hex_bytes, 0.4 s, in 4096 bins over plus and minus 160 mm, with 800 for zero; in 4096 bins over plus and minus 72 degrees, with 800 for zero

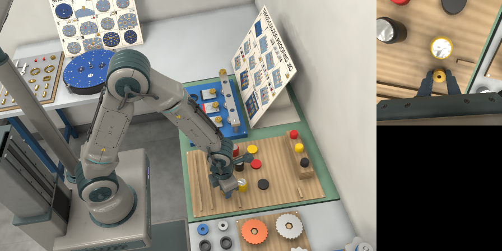R -21 1022 577, 0 100 0, 40 0 -92, 25. Base. Camera 1037, -11 75 65, 99 14 0

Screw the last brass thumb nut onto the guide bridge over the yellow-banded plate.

8DC6D95AE8018035BBFF8800800800
